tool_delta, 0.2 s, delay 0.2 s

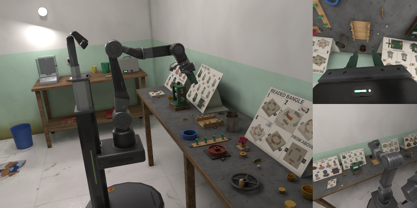R 196 421 1632, 41 91 1, -35 15 92, 42. Base. Camera 688, -2 32 95, 100 8 0

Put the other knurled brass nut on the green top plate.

R500499500 B513391523
